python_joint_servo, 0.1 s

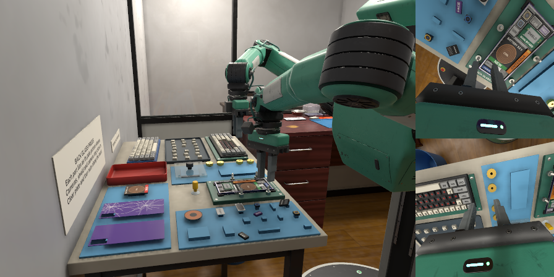R joints 132 51 -123 124 -68 78 -118, 459 -236 117, 0 0 -100, -2 100 0, 36. L joints 112 20 -105 118 104 -79 -60, 439 27 61, 3 9 -100, 45 -89 -6, 26. Torso joints 464. Base. Camera 692 735 377, -12 -95 -27, -99 13 -1
right.servo_j([2.308, 0.894, -2.140, 2.162, -1.181, 1.367, -2.064])
right.gripper.move(0.036)
left.servo_j([1.960, 0.347, -1.837, 2.051, 1.815, -1.384, -1.051])
left.gripper.move(0.026)
torso.move(0.464)
base.move(0.000, 0.000, 0.000)

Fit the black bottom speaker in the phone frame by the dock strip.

left.servo_j([1.968, 0.388, -1.858, 2.043, 1.894, -1.365, -0.802])
